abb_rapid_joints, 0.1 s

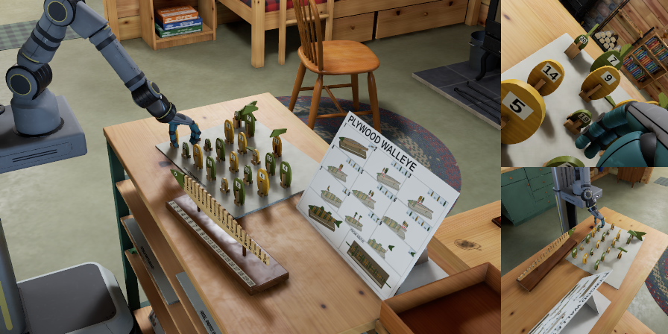R joints 37 26 -2 118 79 24 -110, 442 -209 62, 0 0 -100, 100 0 0, 39, tips 13 13 105, 18 65 105, 4 65 105. Torso joints 581. Base. Camera -114 -1847 1059, 36 76 -53, 90 -43 0
MoveAbsJ [37.3,26.2,-1.7,118.1,78.5,23.6,-110.0], vmax, fine, tool0;
g_MoveTo 39.0;
Set_thumb [12.5,13.5,104.6];
Set_index [17.8,64.9,105.1];
Set_middle [3.8,65.2,105.0];
Set_torso [581.4];
Set_base [0.0,0.0,0.0];

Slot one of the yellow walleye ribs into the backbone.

MoveAbsJ [33.9,20.3,-5.4,118.0,67.0,26.4,-96.6], vmax, fine, tool0;
g_MoveTo 38.9;
Set_thumb [12.6,12.9,104.6];
Set_index [17.4,65.5,105.1];
Set_middle [3.8,65.4,105.0];
